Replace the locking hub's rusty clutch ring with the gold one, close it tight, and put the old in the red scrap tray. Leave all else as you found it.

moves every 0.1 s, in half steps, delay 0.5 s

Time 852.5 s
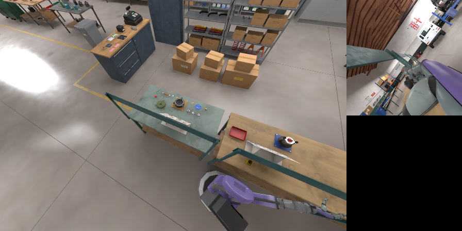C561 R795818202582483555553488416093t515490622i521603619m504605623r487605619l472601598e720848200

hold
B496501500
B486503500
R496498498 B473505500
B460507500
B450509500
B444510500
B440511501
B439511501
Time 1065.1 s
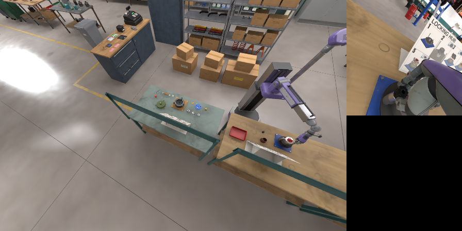C561 R836873347502600499423501437019t512529621i525563623m506565623r492529565l483531557e849822393

R499496502t510516495i497491498m500494498
R499496502500500500500
R497498501500504500500t510518494i498488497
R497498501500522500500t510520493i498487497m500493497
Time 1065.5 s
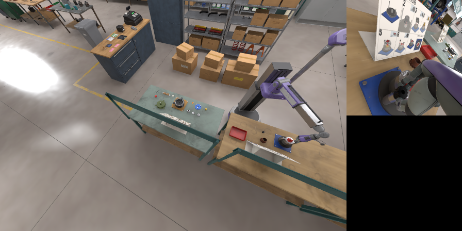C561 R835873347501600499400501498020t512529622i525562623m506564623r492529564l483531557e857822375

R498498499500542500500t511521493
R498498499500552500500m500495498
R498498499500550500500
R497496501500532500500t506518494i497490497m500495498
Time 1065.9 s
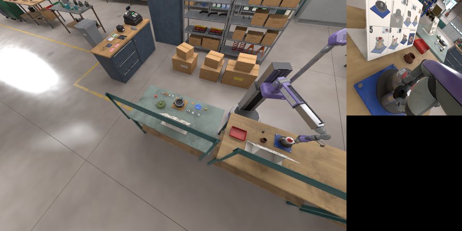C561 R835873347500600500401500512020t512529621i524564623m506564622r492529564l483531557e858822373

Rt508520493i497489497m500493498
R500498504501504498500t505521492m500492497
Rt501519493
Rt500519493m499491497
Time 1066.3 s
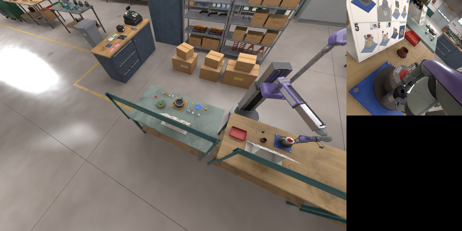C561 R835873348500600500405500531019t514529622i524563623m506563622r492529564l483531557e858822366

R500496504t500514495i498492498m499494498r500500499
Rt500505498i499497499m500498499l501500500
Rt501500500i500501500m501500500r499500500l500500499
R500494504t500499500m501501500r499500500l500500501
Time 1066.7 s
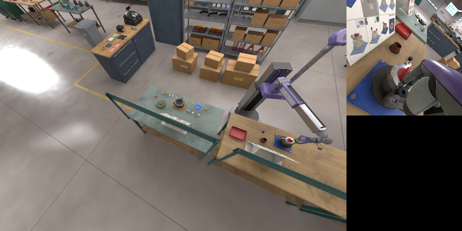C561 R835873347500600500413500549018t520530622i524562623m506564622r492529564l483531557e856822362

R500492504m500501500r500500499l500500501
R501490503t499500500i499500500m500501500r501500500
R499484502m500501500
R498470504500496500500t499496500i500505500m500505500r500500501l500500502
R495458504500492500500t497493499i500508499m500506500r499501507l499501504
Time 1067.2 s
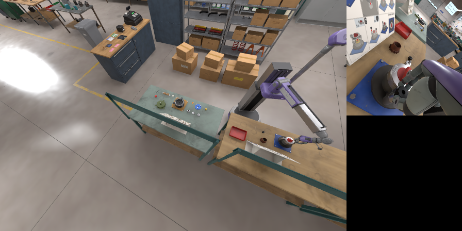C561 R835873347500600500413500549020t520529622i524563623m506565623r492529564l483531556e856822362

R487462511498482499500t496495500i500507500r499501505l500500506
R476474519498472499500r499502509l500501509
R463490526500464500500t498500500r500502507l500501507
R456502531500462500500r500501503
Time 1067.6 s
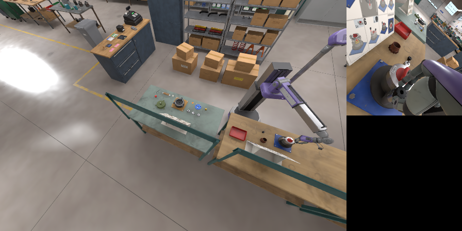C561 R835871347500600500413500549024t520527622i524566623m506567623r493529565l483531557e856821362

R451508535499462502500t499501500r500501503l500501502
R450510537499460502500t499500500l500500504
R450510537500460500500
R450510537500460500500l500500502
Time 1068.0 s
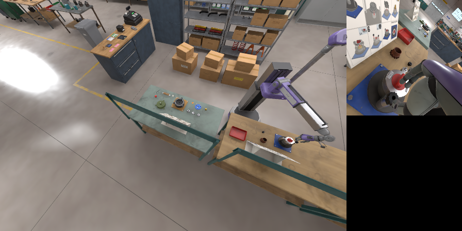C561 R833864349500600500407500538036t517522622i524573623m507573623r492530572l482531563e855814367

R450510537498462499500l500500501
R450510537498462499500
R450510537499460502500
R450510537499460502500
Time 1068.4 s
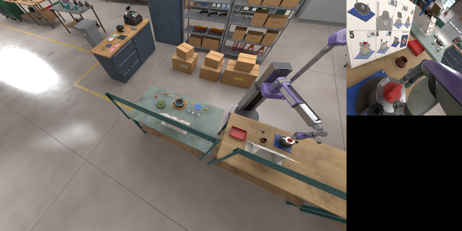C561 R823866355500600500401500510036t515522622i523573623m507573623r492531577l482532568e847816381

R451510535500462500500
R451510535498462499500
R450510534498460499500
R450510537498460499500
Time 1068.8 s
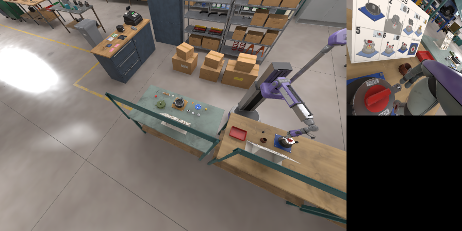C561 R815868361501600500401501485036t515522622i523573623m507573623r491532578l482532570e837818396

R450510537500462500500
R451510535499462502500
R451512535500462500500
R451512535498460499500
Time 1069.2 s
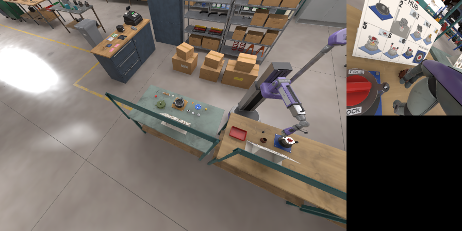C561 R803871369500600500411500454036t515522622i523573623m507573623r491532578l482532570e826820410

R451510535498460499500
R450510537500460500500
R450510537500462500500
R451512535500462500500
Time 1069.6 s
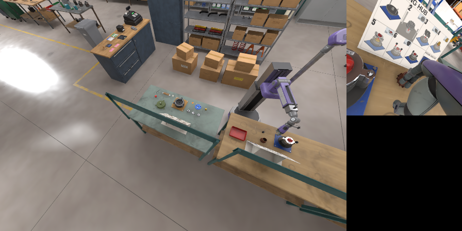C561 R794873375500600500425500433036t515522622i523573623m507573623r491532578l482532570e813822423

R456516531500460500500
R461520526500460500500
R473532520500460500500
R484544512500460500500
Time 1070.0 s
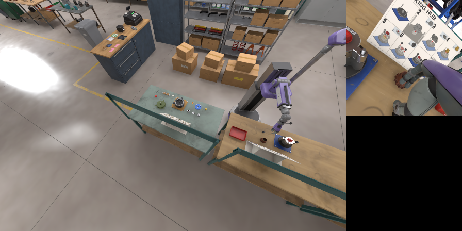C561 R783876383500600500451500413036t515522622i523573623m507573623r491532578l482532570e799824434

R493546505500460500500
R497542501500462500500
R499528502500470500500
R499518502500480500500
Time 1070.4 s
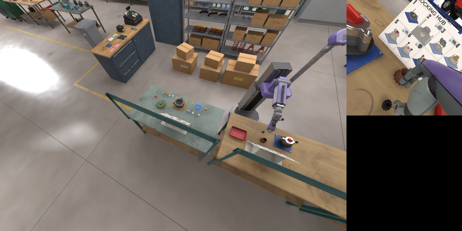C561 R774880389500600500478500403036t515522622i523573623m507573623r491532578l482532570e786827440

R499506502500488500500
hold
hold
hold
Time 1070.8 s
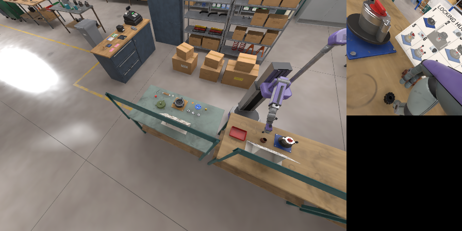C561 R772888391500600500503500400036t515522622i523573623m506573623r491532578l482532570e778835440

hold
R502500501
R502502501
hold
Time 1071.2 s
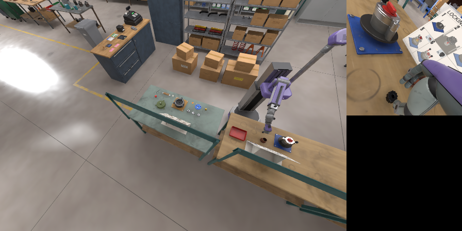C561 R772891391500600500516500401036t515522622i523573623m507573623r491532578l482532570e775837439

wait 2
R500502500
R500504500
R499508502
R499514502
R499520502
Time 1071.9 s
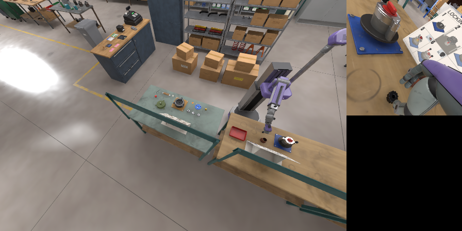C561 R772892391500600500516500401036t515522622i523573623m507573623r491532578l482532570e775837439

R501522503
R499522502
R499524502
R500522500
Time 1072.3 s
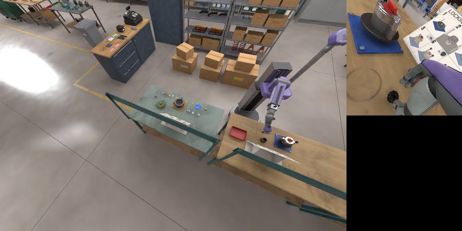C561 R772893391500600500516500401036t515522622i523573623m507573623r491532578l482532570e775838439

R502518501t500502500i500497500m500498500
R499512502t500505500i500494500m500495500
R499508502t500508500i500491500m500492500
Rt500510500i500490499m500490500
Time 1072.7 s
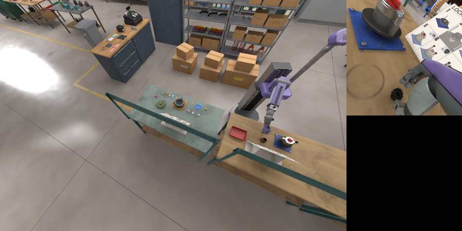C561 R772898391500600500516500401036t515522622i523573623m507573623r491532578l482532570e775842439

Rt500510500m500495500
Rt500504499i500497500m500498499
Rt501513495i499493499m499495497r500499496l501500498
Rt503520491i498489497m499490495l502499496
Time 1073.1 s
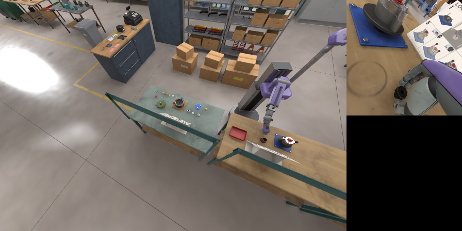C561 R772902391500600500516500401029t515525622i523569623m506569623r491532578l482532570e775845439

Rt503522491i498487497m499489495r500499496
Rt503523491i498486496m500488495r500499496l502499496
Rm500488496r500499496l501499496
Rr500499496l501499496
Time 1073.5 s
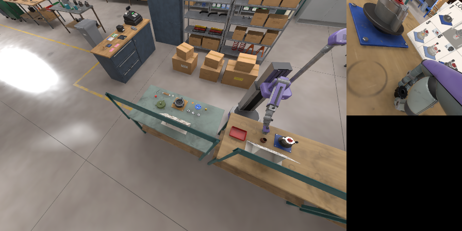C561 R772902391500600500516500401023t515528623i524565623m507566623r491532578l482532570e775846439

Rr500499496l501499496
Rr500499496l501500497
Ri497487497r500499496
R499494502r500499496l500501498
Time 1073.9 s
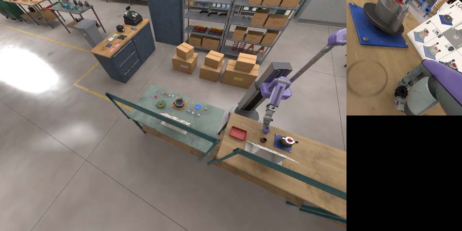C561 R772902391500600500516500401020t515529622i524564623m506565622r492530574l483531565e775846439

R500488500
R502480501r500500496l500501498
R506470497500496500500
R519458485500486500500
R534450471500476500500r500500497
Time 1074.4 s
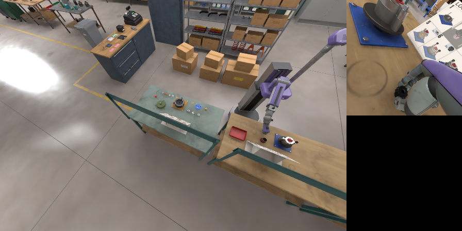C561 R772902391500600500516500401020t515529622i525564623m506564623r492529569l484530560e775846439

R552442455500472500500
R565436444498472499500
R572432439499470497500
R573432437501470498500
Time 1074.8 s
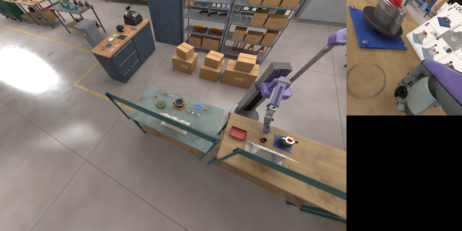C561 R772898391500600500517500402020t515529622i524564623m506564623r492529566l483531557e776843439

R572432439500470500500
R571434441498470499500
R566438445499470497500
R557446449499470497500
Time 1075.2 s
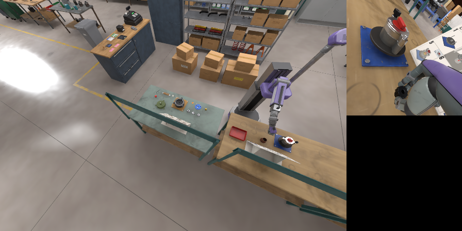C561 R783887382499600500535500406020t515529622i524564623m506564623r492529564l483531557e780833429

R540466465499470497500
R521488482498470499500
R508500493498472499500
R503504499501472498500
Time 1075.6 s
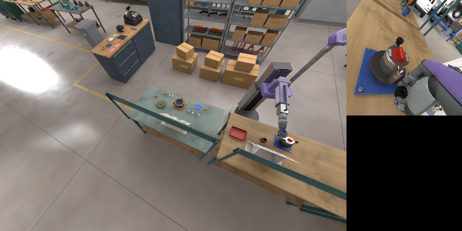C561 R798873369499600500555501416020t515529622i524564623m506564623r492529564l483531557e788822414

R499504502501478498500
R498502504500484500500
R498502504500492500500
hold
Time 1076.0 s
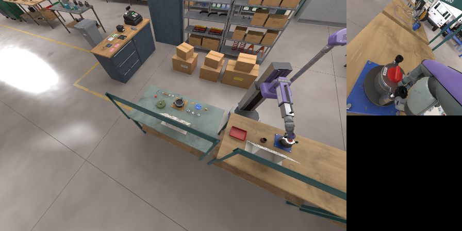C561 R807866361499600500570501428020t515529622i524564623m506564623r492529564l483531557e791816402

R499498502
hold
hold
hold
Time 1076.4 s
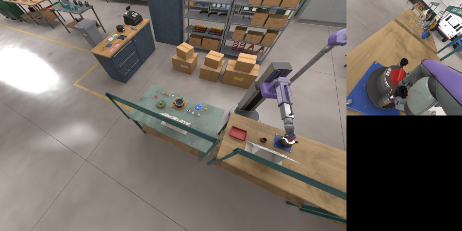C561 R808867361500600500582500443020t515529622i524564623m506564623r492529564l483531557e789817398

R498500504
R498502504
R498506504
R498508504
R498512504
R500514504
R501510503
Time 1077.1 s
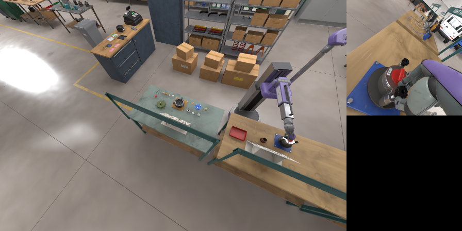C561 R808867361500600500583500444020t515529622i524564623m506564623r492529564l483531557e789817397

R499506502
hold
hold
hold
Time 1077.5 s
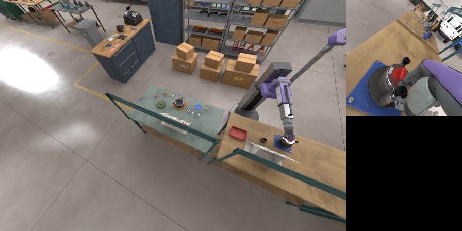C561 R807869361500600500583500444020t515529622i524564623m506564623r492529564l483531557e789819398

R498498504500526500500t501522492
R499498502500556500500
R500500504499582502500t501520493i498487497m500490496
R498500504499600502500
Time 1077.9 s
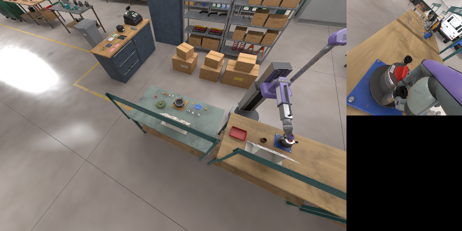C561 R808871361500600500583500444020t515529622i524564623m506564623r492529564l483531557e789821398

R498500504499608502500t503519493i498488497
R499500502499612502500
R499500502499612502500
R499500502499610502500
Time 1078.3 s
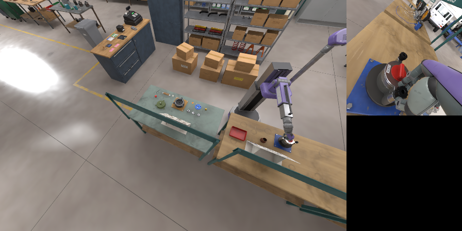C561 R808872361500600501565500424020t514529622i524564623m506564623r492529564l483531557e791821402

R499500502499610502500
R499500502499610502500
R499498502501612503500
R499498502501612503500
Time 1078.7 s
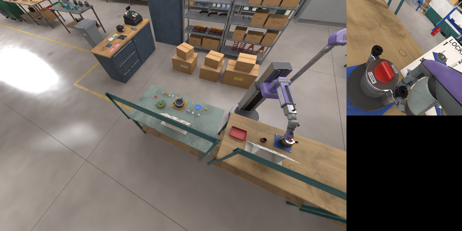C561 R808872361500600501503501400020t514529622i524564623m506565623r492529564l483531557e806821413

R499500502502612501500t504519493
R499500502502612501500
R499498502504610502500
R499500502504608500500t503514495i498491498m500493497
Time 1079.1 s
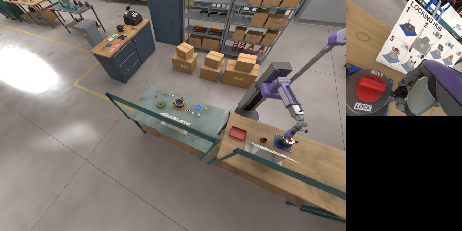C561 R808872361501600499424501435020t514529622i524564623m507565623r492529564l483531557e823821409

R500500500503594499500t500505499i499497500m500498500r500500499
R500498500503572499500t499500500i500501500m500501500r500500501
R499498502503538499500t500499500r499500500
R501500503503504499500i500501500m500500499r500500499
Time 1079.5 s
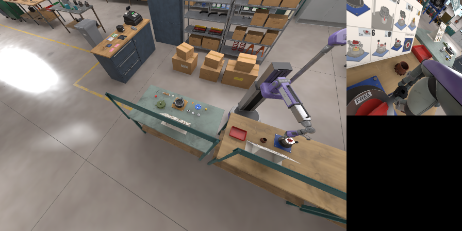C561 R807872361500600499400500509020t515529622i524564623m507565623r492529564l483531557e833821391

R501498503501462498500t501499500i500501500m500500499r500500499
R499498502500428500500t500497500i500503500m500503500
R499498502500402500500t500496500i500506499m500505500r500500503l500500503
R501498503500390500500t500498500r499501506l500500505
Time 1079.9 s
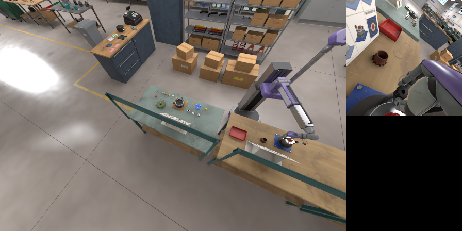C561 R807872361500600499423500564023t514527622i524565623m507566623r492529565l483531557e831821372

R500496504498386499500i500503499m500501500l499501510
R498496504498384499500i499500500r499503506l500500506
R498496504497384501500i500499500r500502505
R498498504496384500500r500501503l500501502
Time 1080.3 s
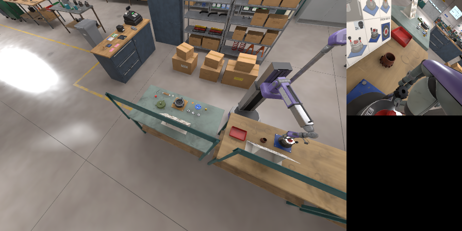C561 R808872361500600500410500544026t515526622i524567623m507568623r492529565l483531557e833821377

R498498504496384498500r500501503l500501502
R496496503496386498500r500500502l500501502
R496496503496386498500r500500503l500501505
R496496503498384499500
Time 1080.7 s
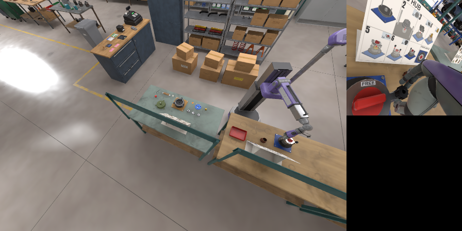C561 R808872361500600502411501455032t515524622i524571623m507571623r491531573l482531565e831821398

R497496501498384499500l500500502
R498496499497384496500l500500501
R497498501498384495500
R497498501500382496500
